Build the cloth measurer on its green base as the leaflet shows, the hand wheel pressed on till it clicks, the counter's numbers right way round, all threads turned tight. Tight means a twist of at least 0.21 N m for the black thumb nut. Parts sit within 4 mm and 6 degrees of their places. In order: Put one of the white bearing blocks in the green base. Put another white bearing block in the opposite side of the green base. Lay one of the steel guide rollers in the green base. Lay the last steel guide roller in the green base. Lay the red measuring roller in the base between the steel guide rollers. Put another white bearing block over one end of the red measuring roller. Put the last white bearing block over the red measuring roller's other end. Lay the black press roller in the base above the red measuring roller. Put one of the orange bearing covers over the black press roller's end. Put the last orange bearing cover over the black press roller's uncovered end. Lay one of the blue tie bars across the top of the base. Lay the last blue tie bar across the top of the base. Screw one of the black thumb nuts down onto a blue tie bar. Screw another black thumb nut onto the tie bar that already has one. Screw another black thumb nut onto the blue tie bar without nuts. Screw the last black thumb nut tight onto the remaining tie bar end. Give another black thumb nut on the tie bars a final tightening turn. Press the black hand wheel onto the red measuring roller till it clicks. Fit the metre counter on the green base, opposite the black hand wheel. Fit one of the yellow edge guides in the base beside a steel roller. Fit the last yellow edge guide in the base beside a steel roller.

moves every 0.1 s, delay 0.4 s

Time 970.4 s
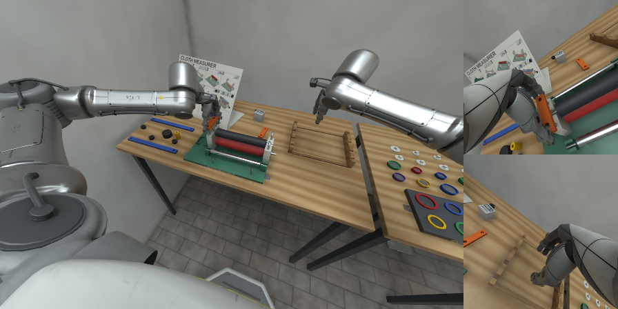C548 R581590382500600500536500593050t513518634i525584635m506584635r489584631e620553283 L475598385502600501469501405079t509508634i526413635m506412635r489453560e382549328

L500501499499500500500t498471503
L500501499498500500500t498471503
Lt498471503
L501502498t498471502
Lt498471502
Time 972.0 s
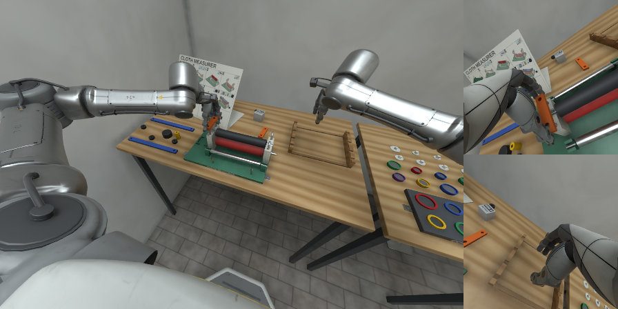C548 R581590382500600500536500593050t513518634i525584635m506584635r489584631e620553283 L475598385502600500469501405079t509508634i526413636m507412635r489453560e382549329

Lt501467503i498514498
Lt501468503
Lt501468503
Lt501469503m499515497
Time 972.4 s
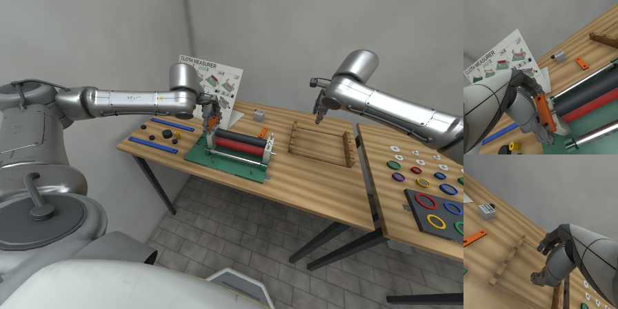C548 R581590382500600500536500593050t513518634i525584635m506584635r489584631e620553283 L475598386502600500469501405079t509507634i526413636m507412635r489453560e382549329

L500500498499500500500t501469503i499515498
Lt500469503
L501501498t500469503
Lt500469503
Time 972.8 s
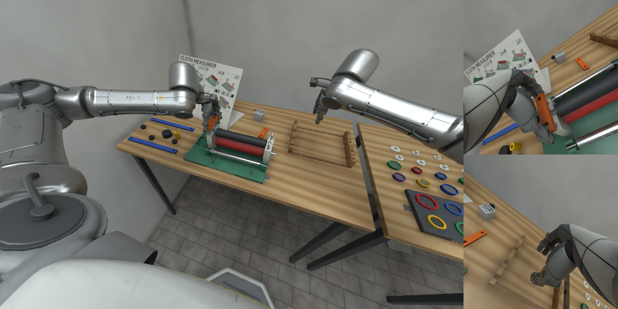C548 R581590382500600500536500593050t513518634i525584635m506584635r489584631e620553283 L475598385502600500469501405079t509507634i526412636m507411635r489453560e382549329

L500500498t500468503
L500499498t500469503
Lt500469503
L501499499t500469503m500515497
L499498499t500469503
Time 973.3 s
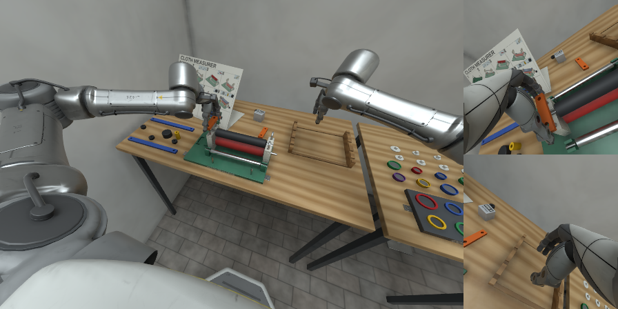C548 R581590382500600500536500593050t513518634i525584635m506584635r489584631e620553283 L475598385503600499469500405079t509507634i526412636m506411635r489453560e382549329

L499499499t500469503
L500500499t500469503
L501501499t500469503
L501502499t500469503
Lt500468503
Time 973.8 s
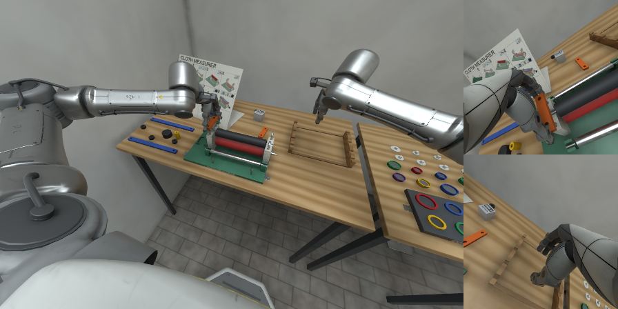C548 R581590382500600500536500593050t513518634i525584635m506584635r489584631e620553283 L475598385502600499469500405079t509507634i526412636m507411635r489453560e381549328

Lt500468503
L501500500t500468503
L502499501t500468503
L502500500t500469503
L502499498t500469503
Lt500469503
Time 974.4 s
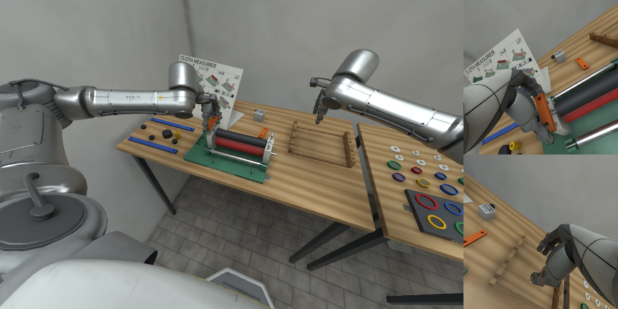C548 R581590382500600500536500593050t513518634i525584635m506584635r489584631e620553283 L475598385503600499469500405079t509507634i526412636m507411635r489453560e382549329

L501499497t500469503
L501498497t500469503
L501498497t500469503
L501499497t500469503
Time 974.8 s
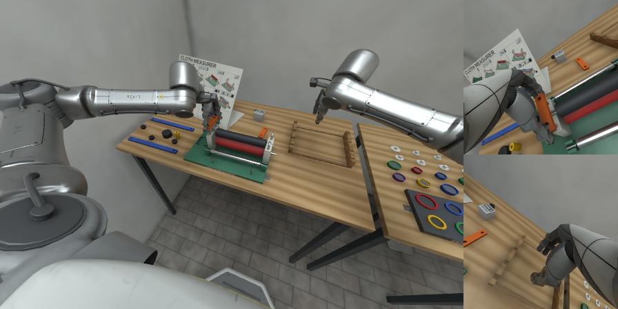C548 R581590382500600500536500593050t513518634i525584635m506584635r489584631e620553283 L476598385502600499469500405079t509507634i526412636m507411635r489453560e382549329

L501501498t500469503
Lt500469503
L500502498t500469503
L500502499t500469503
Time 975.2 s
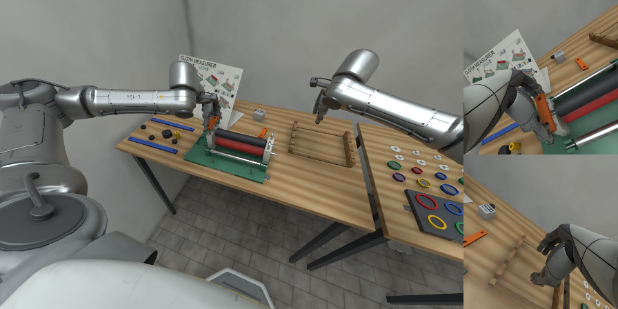C548 R581590382500600500536500593050t513518634i525584635m506584635r489584631e620553283 L476598385502600499469500405079t509507634i526412636m507411635r489453560e382549329

L500502500t500469503
Lt500469503
L498500498t500468503
Lt500469503
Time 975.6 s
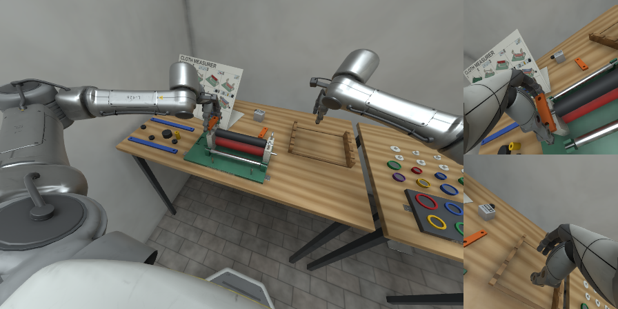C548 R581590382500600500536500593050t513518634i525584635m506584635r489584631e620553283 L476598385503600499469500405079t509507634i526412636m507411635r489453560e382550329

L499500499t500469503
L498499499t500469503
Lt500469503
L499499499t500469503
L499498499t500469503
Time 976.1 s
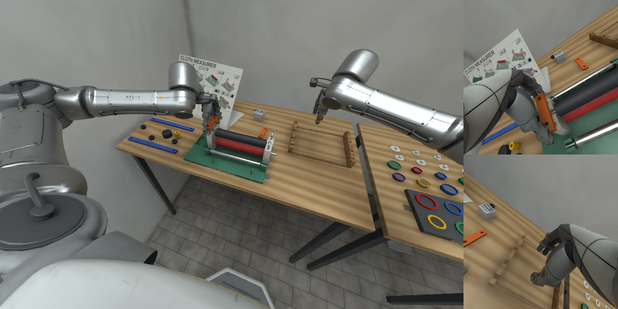C548 R581590382500600500536500593050t513518634i525584635m506584635r489584631e620553283 L475598385503600499469500405079t509507634i526412636m507411635r489453560e382549329

L500499499t500469503
L501500499t500469503
L501501499t500469503
L500502499t500469503
